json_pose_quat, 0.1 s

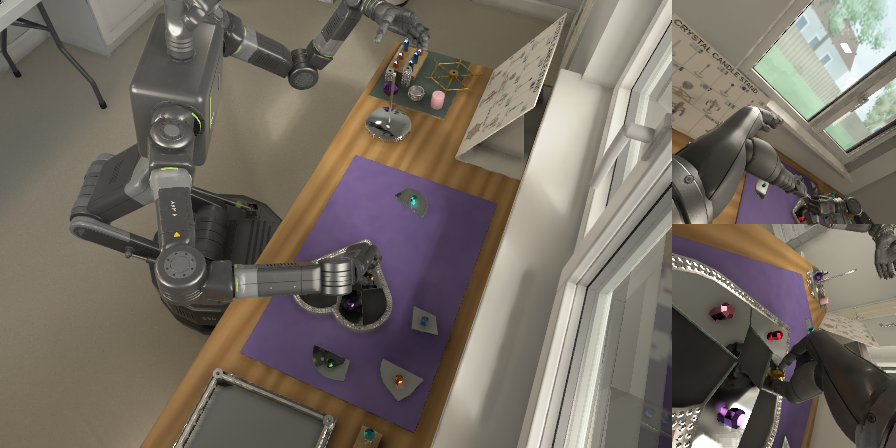R 524 -393 37, 47 2 -88, -1 100 2, 8, tips 15 29 124, 16 59 126, 7 44 65, -10 42 58, -22 41 53. L 582 121 331, 0 -100 -5, -100 0 -5, 96, tips 15 12 123, 21 -106 124, 4 -106 125, -13 -107 122, -28 -104 102. Base. Camera 468 -1047 1193, -2 57 -82, 100 5 1
{"right": {"position": [0.524, -0.393, 0.037], "rotation": [0.243, -0.004, 0.970, 0.009], "gripper": 0.008, "thumb": [0.015, 0.029, 0.124], "index": [0.016, 0.059, 0.126], "middle": [0.007, 0.044, 0.065], "ring": [-0.010, 0.042, 0.058], "little": [-0.022, 0.041, 0.053]}, "left": {"position": [0.582, 0.121, 0.331], "rotation": [0.474, 0.500, -0.526, 0.498], "gripper": 0.096, "thumb": [0.015, 0.012, 0.123], "index": [0.021, -0.106, 0.124], "middle": [0.004, -0.106, 0.125], "ring": [-0.013, -0.107, 0.122], "little": [-0.028, -0.104, 0.102]}, "base": [0.000, 0.000, 0.000]}

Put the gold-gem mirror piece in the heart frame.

{"right": {"position": [0.526, -0.390, 0.053], "rotation": [0.243, -0.006, 0.970, 0.010], "gripper": 0.018, "thumb": [0.015, 0.021, 0.124], "index": [0.015, 0.070, 0.125], "middle": [0.007, 0.045, 0.068], "ring": [-0.010, 0.041, 0.060], "little": [-0.022, 0.041, 0.054]}, "left": {"rotation": [0.474, 0.500, -0.527, 0.499]}}
